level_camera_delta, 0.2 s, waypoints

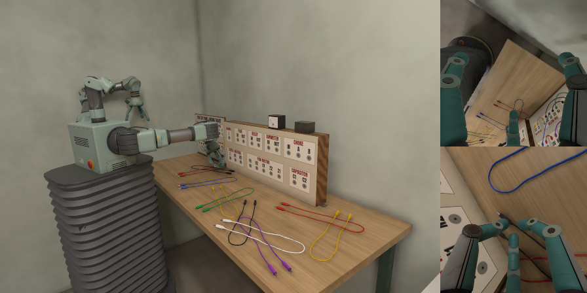R -25 451 1383, 39 87 -29, -71 48 51, 19, tips 0 -17 147, 15 9 147, -15 9 146. L -569 179 1670, -1 100 7, -5 -7 100, 142, tips 0 82 147, 71 -41 147, -71 -41 147. Base. Camera 1330, -1 24 97, 100 6 0

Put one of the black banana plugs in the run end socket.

R508507506491493489500t500500500i500500500m500500500 L500501502500500500500 B500500500
